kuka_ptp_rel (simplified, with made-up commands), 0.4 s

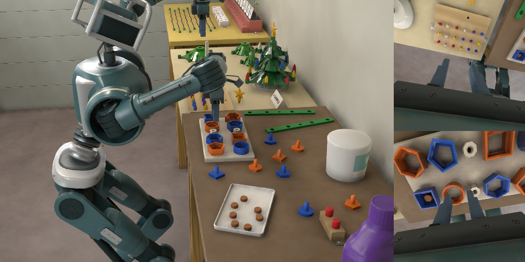R joints 116 8 -105 97 -65 77 -97, 385 39 82, 0 1 -100, 0 -100 -1, 30. L joints -9 125 27 84 124 -107 10, 379 443 283, -1 0 -100, 0 -100 0, 40. Torso joints 260. Base. Camera 181 -1631 862, 7 89 -45, 100 -9 -1

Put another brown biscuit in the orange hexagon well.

R: PTP_REL {A1 1.43, A2 16.36, A3 -1.54, A4 10.00, A5 -2.06, A6 2.18, A7 -5.85}
L: PTP_REL {A1 -0.03, A2 0.10, A3 0.05, A4 -0.12, A5 0.06, A6 -0.06, A7 -0.04}
